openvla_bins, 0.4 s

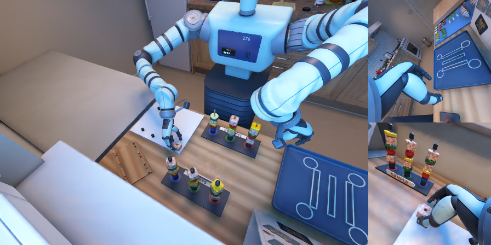R -30 87 700, 44 72 54, -49 70 -52, 27, tips 13 12 104, 13 66 106, 5 37 62. L 300 60 484, 8 60 79, -100 8 3, 27, tips 13 -12 105, 13 -67 105, 5 -37 62. Base. Camera 634, -8 -63 -77

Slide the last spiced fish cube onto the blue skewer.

129 134 135 128 129 127 51 128 131 128 128 122 127 128 128 128 128 128 128 128 128 128 87 128 128 128 128 128 128 128 128 128 128 128 128
